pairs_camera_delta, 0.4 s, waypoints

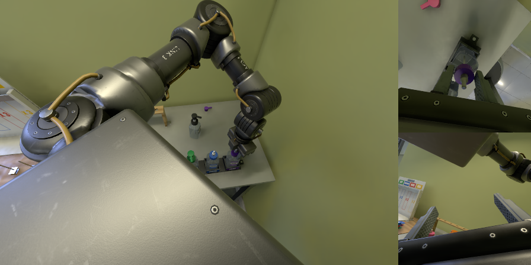R -55 145 440, -53 -85 -4, 83 -51 -23, 110. L 156 83 636, 0 55 83, 43 75 -50, 41. Base. Head 43 56. Camera 709, 0 -55 -83

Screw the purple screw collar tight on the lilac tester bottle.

R: position x=+1 y=+0 z=+0 rotation rx=+0.0 ry=+0.0 rz=+0.0 | L: position x=+0 y=+0 z=-1 rotation rx=+0.2 ry=-16.5 rz=-24.9 grip=-16 | base forward=+0 left=+0 turn_left=+0.0 | head pan=-0.1 tilt=+0.0
